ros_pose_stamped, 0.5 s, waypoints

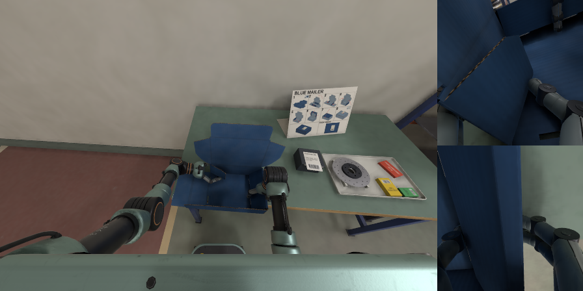R 376 -211 817, 0 -1 -100, -9 -100 1, 62, tips 0 -62 144, 12 14 146, -12 20 146. L 507 -5 826, 0 -96 -28, -91 11 -40, 41, tips 0 31 145, 12 -27 147, -12 -26 147. Base. Head 0 52. Camera 127 1 1544, 62 0 -78, 0 -100 0
right_pose: {position: {x: 0.3757, y: -0.2111, z: 0.8169}, orientation: {x: 0.999, y: -0.047, z: 0.001, w: 0.007}}
right_gripper: {position: 0.0618}
right_thumb: {thumb_x: 0.0000, thumb_y: -0.0618, thumb_z: 0.1445}
right_index: {index_x: 0.0115, index_y: 0.0141, index_z: 0.1463}
right_middle: {middle_x: -0.0115, middle_y: 0.0202, middle_z: 0.1462}
left_pose: {position: {x: 0.5073, y: -0.0055, z: 0.8259}, orientation: {x: 0.433, y: -0.672, z: 0.507, w: 0.324}}
left_gripper: {position: 0.0409}
left_thumb: {thumb_x: 0.0000, thumb_y: 0.0312, thumb_z: 0.1451}
left_index: {index_x: 0.0115, index_y: -0.0272, index_z: 0.1473}
left_middle: {middle_x: -0.0115, middle_y: -0.0264, middle_z: 0.1467}
base: {forward: 0.0000, left: 0.0000, turn_left: 0.000}
head: {pan: 0.000, tilt: 0.900}

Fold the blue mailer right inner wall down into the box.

right_pose: {position: {x: 0.3756, y: -0.2128, z: 0.8090}, orientation: {x: 0.999, y: -0.047, z: -0.001, w: 0.004}}
right_gripper: {position: 0.0038}
right_thumb: {thumb_x: 0.0000, thumb_y: -0.0232, thumb_z: 0.1422}
right_index: {index_x: 0.0115, index_y: -0.0059, index_z: 0.1387}
right_middle: {middle_x: -0.0115, middle_y: -0.0001, middle_z: 0.1396}
left_pose: {position: {x: 0.5077, y: -0.0046, z: 0.8218}, orientation: {x: 0.434, y: -0.674, z: 0.505, w: 0.320}}
left_gripper: {position: 0.0428}
left_thumb: {thumb_x: 0.0000, thumb_y: 0.0353, thumb_z: 0.1458}
left_index: {index_x: 0.0115, index_y: -0.0243, index_z: 0.1468}
left_middle: {middle_x: -0.0115, middle_y: -0.0266, middle_z: 0.1467}
base: {forward: 0.0002, left: 0.0004, turn_left: 0.001}
head: {pan: -0.002, tilt: 0.899}
